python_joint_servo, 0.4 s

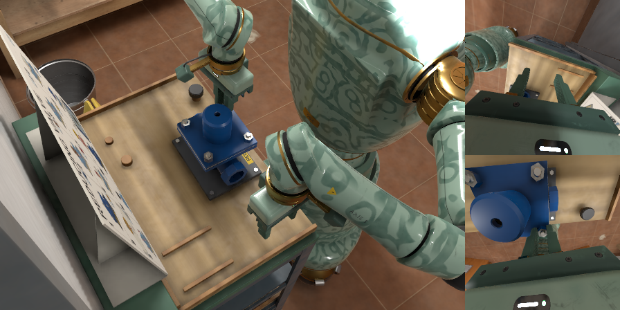R joints 124 22 -97 116 -101 99 -126, 391 -45 130, -1 0 -100, 12 -99 0, 17. L joints 103 50 -71 110 153 -141 -149, 466 238 161, 0 1 -100, 100 9 0, 50. Torso joints 257. Base. Camera 742 456 898, -33 -42 -84, -83 55 4
right.servo_j([2.158, 0.384, -1.699, 2.016, -1.759, 1.734, -2.206])
right.gripper.move(0.017)
left.servo_j([1.803, 0.865, -1.244, 1.917, 2.665, -2.453, -2.597])
left.gripper.move(0.050)
torso.move(0.257)
base.move(0.000, 0.000, 0.000)

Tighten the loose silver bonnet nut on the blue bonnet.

right.servo_j([2.160, 0.385, -1.701, 2.023, -1.758, 1.728, -2.263])
right.gripper.move(0.000)
